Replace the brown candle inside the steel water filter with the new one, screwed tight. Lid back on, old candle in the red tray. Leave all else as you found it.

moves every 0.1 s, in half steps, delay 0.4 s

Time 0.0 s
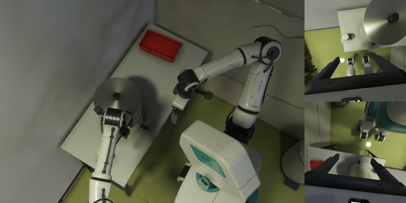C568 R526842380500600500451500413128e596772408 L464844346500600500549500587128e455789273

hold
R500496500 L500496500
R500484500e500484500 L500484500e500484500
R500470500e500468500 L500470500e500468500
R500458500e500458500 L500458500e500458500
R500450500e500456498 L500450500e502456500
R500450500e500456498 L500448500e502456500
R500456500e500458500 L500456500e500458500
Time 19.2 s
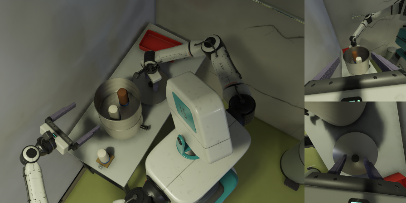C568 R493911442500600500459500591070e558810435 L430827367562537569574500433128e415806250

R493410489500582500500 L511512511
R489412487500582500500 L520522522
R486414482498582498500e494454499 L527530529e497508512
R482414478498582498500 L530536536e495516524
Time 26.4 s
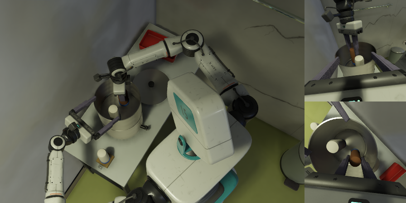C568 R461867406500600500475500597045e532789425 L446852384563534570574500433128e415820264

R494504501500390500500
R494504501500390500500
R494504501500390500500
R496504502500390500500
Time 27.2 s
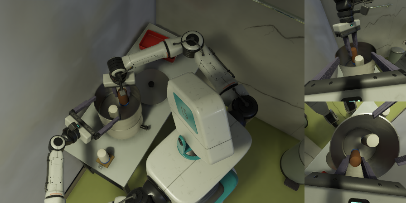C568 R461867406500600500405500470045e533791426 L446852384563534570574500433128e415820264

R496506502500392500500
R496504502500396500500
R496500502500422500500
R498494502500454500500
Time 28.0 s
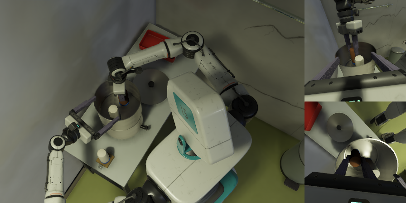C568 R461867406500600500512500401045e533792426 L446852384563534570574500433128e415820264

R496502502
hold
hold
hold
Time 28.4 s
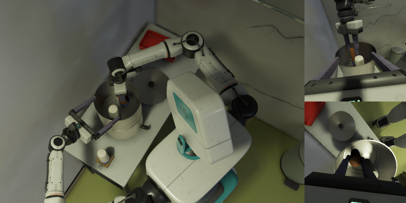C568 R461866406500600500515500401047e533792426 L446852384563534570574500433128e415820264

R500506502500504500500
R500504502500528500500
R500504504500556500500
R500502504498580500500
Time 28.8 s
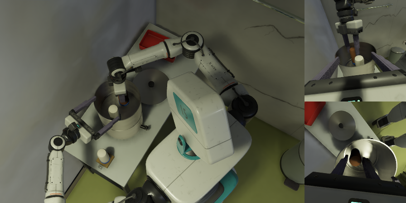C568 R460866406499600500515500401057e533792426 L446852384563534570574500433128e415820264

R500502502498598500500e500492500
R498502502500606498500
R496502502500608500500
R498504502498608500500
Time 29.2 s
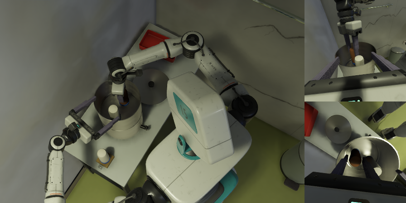C568 R461867406499600500477500403057e533792426 L446852384563534570574500433128e415820264

R500502502498608500500
R500502502500606500500
R498502502500606500500
R498502502500608500500e498490498
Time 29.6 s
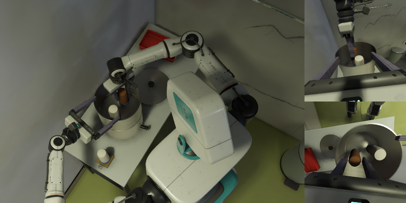C568 R460867406500600500409500458057e532791426 L446852384563534570574500433128e415819264

R498502502500608500500
R498502502500608500500
R500502502498608500500
R500502502498606500500
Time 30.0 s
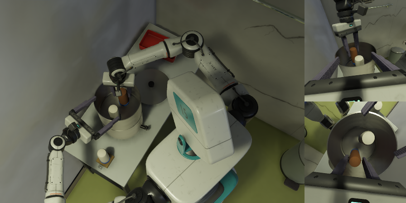C568 R461867406500600501404500527057e532790425 L446852384563534570574500433128e415820264

R498502502500606500500
R498502502500608500500
R498502502500608500500
R498502502500608500500e498486498
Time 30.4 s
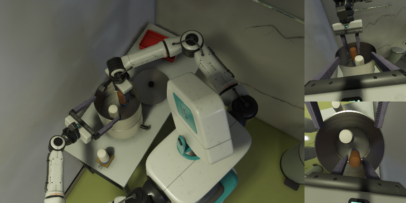C568 R461867406500600500463500593057e532789425 L446852384563534570574500433128e415820264

R498502502500608500500
R498502502500606500500
R498504502500606500500
R498502502500608500500
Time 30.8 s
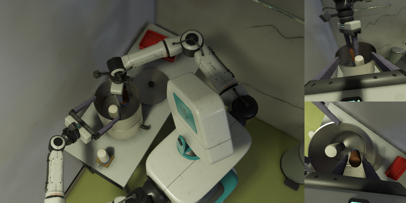C568 R461867406500600500533500594057e532788425 L446852384563534570574500433128e415820264

R500502502500608500500
R500502502500608500500
R498502502498608500500
R498502502498608500500
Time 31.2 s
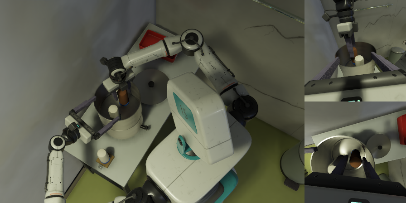C568 R460867406500600500591500541057e532786425 L446852384563534570574500433128e415820264

R498502504500608500460
R498502502500606500460
R498502502500598500460
R498502502500562498500
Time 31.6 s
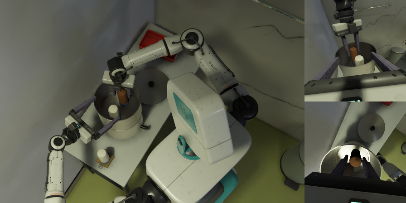C568 R461867406499600500592500462057e532785425 L446852384563534570574500433128e415820264

R500502502498522498500
R498502504498504500490
R498502504500498500490
R498502504500484500490
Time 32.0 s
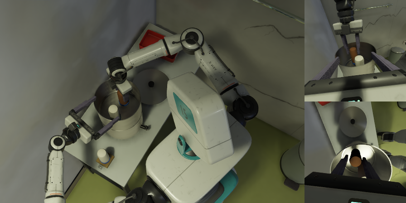C568 R461867406500600500549501413045e532784424 L446852384563534570574500433128e415820264

R498500504498464500500
R498500504500434500500
R498500504500408500500
R498500504500394500500e498502500
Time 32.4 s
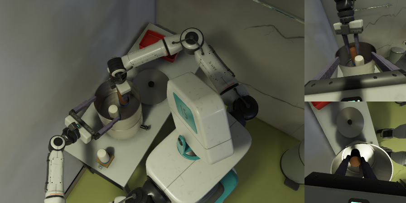C568 R461867406500600500552501414045e532784424 L446852384563534570574500433128e415820264

R498500504500392498500
R496500504500392498500
R495500505500392498500
R495502505500392498500
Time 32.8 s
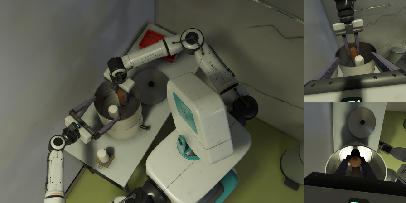C568 R461866406499600500592500461045e532785425 L446852384563534570574500433128e415820264

R495502505500392500500
R495502505500390500500
R493502505500390500500
R494502503502392500500
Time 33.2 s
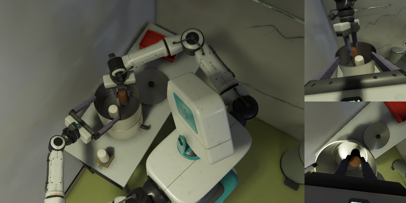C568 R461866406500600499588501548045e532787425 L446852384563534570574500433128e415820264

R494502503502392500500
R494502503502392500500
R494502503502392500500
R492502503502390500500
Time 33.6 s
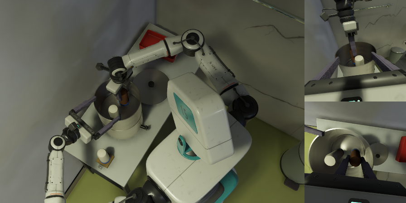C568 R461866406500600499535500594045e533788425 L446852384563534570574500433128e415820264

R492502501502390500500e498498498
R494502501500392500500e496498498
R494504501500392502500
R494504499500390502500
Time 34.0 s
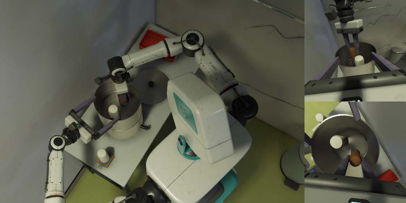C568 R461866406501600500456501590045e533790426 L446852384563534570574500433128e415820264

R494504499500390502500
R494504499500390502500
R494504499500392502500
R496504500500392502500
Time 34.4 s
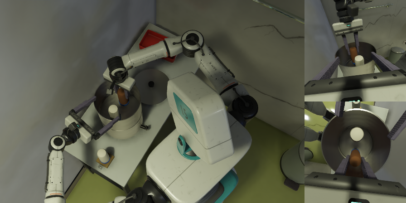C568 R461866407501600500402501520045e532790426 L446852384563534570574500433128e415820264

R496504500500390502500
R496504500500390500500
R496504500500392500500
R498504500498392500500
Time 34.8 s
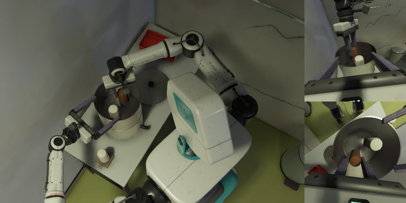C568 R461866407500600501418501442045e532791426 L446852384563534570574500433128e415820264

R498504500498398500500
R498498502498424500500
R498494502498454500500
R498492502500480500500
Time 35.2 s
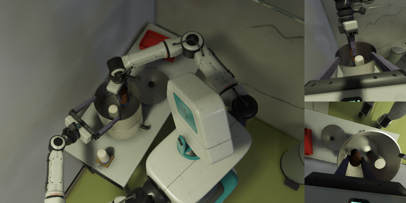C568 R461866406500600501476500403045e533792426 L446852384563534570574500433128e415820264

hold
R498492502498500500500
hold
hold
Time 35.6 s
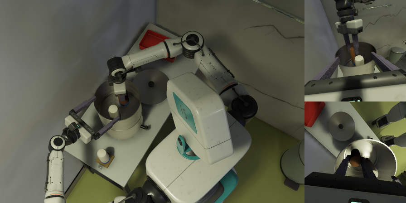C568 R461866406500600500516501401045e533792426 L446852384563534570574500433128e415820264

R498498502500500500512
R498502502
Re502492500
hold
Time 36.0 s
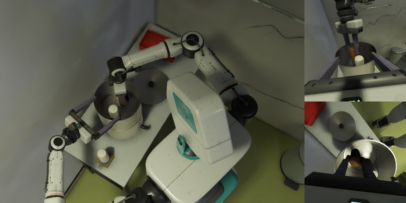C568 R461866406500600500516500401045e533792426 L446852384563534570574500433128e415820264

hold
R500506502498504500500
R500506502498528500500
R500504502500556500500
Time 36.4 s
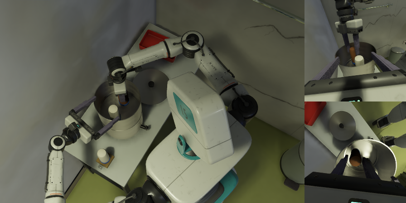C568 R460865406499600501516501401057e533791426 L446852384563534570574500433128e415820264

R498502502500580498500
R498502502498598500500
R498502502498606500500
R500502502500608500500
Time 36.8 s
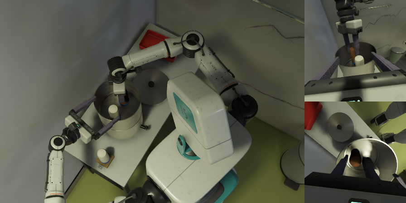C568 R461866406499600500494500400057e533791426 L446852384563534570574500433128e415820264

R498502502500608500500
R498502502500608500500
R498502502498608500500
R500502502498608500500e496488498
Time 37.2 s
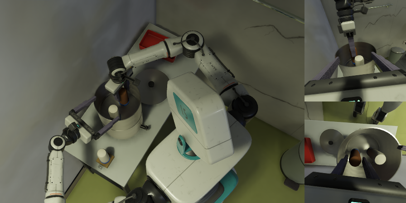C568 R461866406500600500426500433057e533791426 L446852384563534570574500433128e415820264

R500504502500608500500
R498502502500606500500
R498502502500606500500
R498502504500608500500
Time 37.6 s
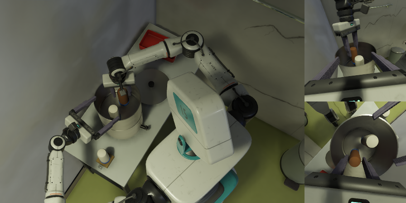C568 R461866406500600500400500508057e532790425 L446852384563534570574500433128e415820264

R498502502500608500500
R498502502498608500500
R498502502498608500500
R500502502500606500500
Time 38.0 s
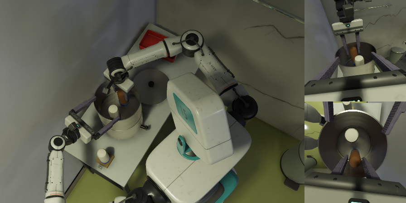C568 R461866406500600501437500577057e532789425 L446852384563534570574500433128e415820264

R500502502500606500500
R498502502500608500500
R498502502500608500500
R498502502500608500500
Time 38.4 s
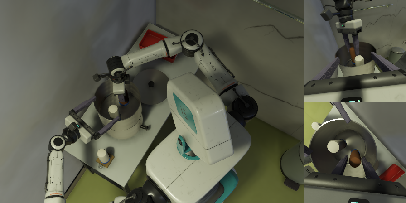C568 R461866406500600500513500599057e532788425 L446852384563534570574500433128e415820264

R498502502500608500500
R498502502500608500500
R498502502500606500500e498486498
R498502502500606500500
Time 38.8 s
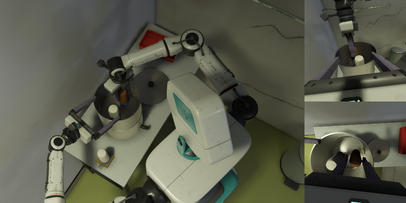C568 R461866406500600500581500559057e532787425 L446852384563534570574500433128e415820264

R498502502498608500500
R500504502498608500460
R498502504500608500460
R498502502500600500460
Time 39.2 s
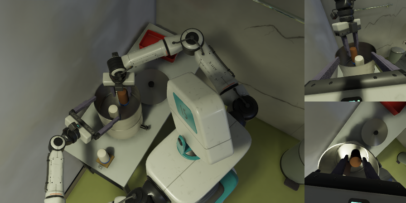C568 R460866406499600500598501482057e532785425 L446852384563534570574500433128e415820264

R498502502498562500500
R500502502498522498500
R498502504500504498460
R498502504500498500490
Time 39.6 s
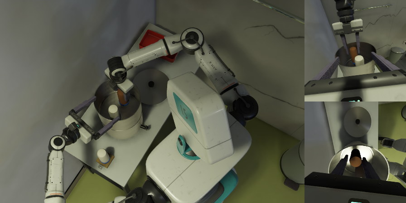C568 R460866406499600500556501417057e532783424 L446852384563534570574500433128e415820264

R498502504500484498490
R498500504500464498490
R498500504500434500500 L500532498
R498500504500406500500
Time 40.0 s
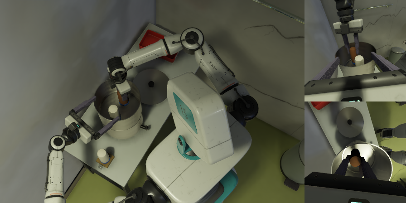C568 R461866406499600500549500413045e532783424 L446852384563534570574500433128e415820264

R498500504500394500500
R498500504500392500500
R498500504500390500500
R495500505500390500500
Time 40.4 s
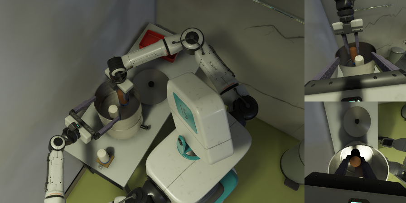C568 R461866406499600500587500451045e532785425 L446852385563534570574500433128e415820264

R495500505500392500500e496498498
R495502505502392500500
R493502505502390500500
R493502505502390500500
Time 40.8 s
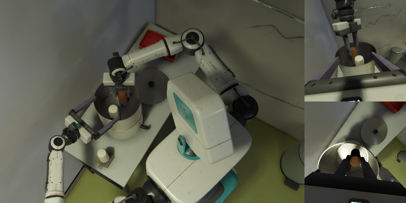C568 R461866406500600499598500520045e532787425 L446852385563534570574500433128e415820264

R494502503502392500500
R494502503500392500500
R492502503500390500500
R492502503500390500500
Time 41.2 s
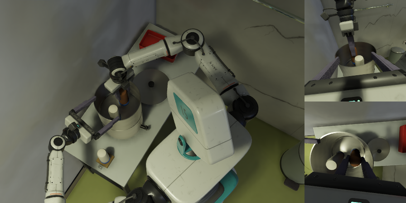C568 R461866406500600499553500585045e532787425 L446852385563534570574500433128e415820264

R492502501500390502500
R492502501500390502500
R492502501500390502500
R492502499500392502500
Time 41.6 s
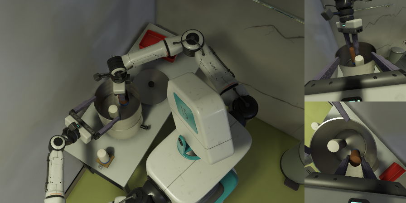C568 R461866406501600500475500597045e532789425 L446852385563534570574500433128e415820264

R492504499500392502500
R494504499500390502500
R494504499500390500500
R494504497500390500500
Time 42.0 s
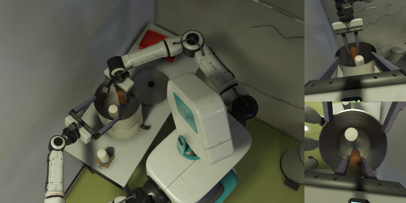C568 R461865407501600500413500549045e532790426 L446852385563534570574500433128e415820264

R496504498498390500500e502496500
R496504498498390500500
R496504498500390500500
R498504500498392500500
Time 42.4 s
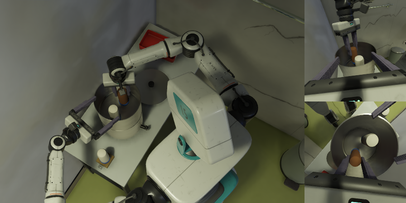C568 R461865407500600501408500461045e533791426 L446852385563534570574500433128e415820264

R498504500498392500500
R498504500500396500500
R498498500500424500500
R498494502500454500500
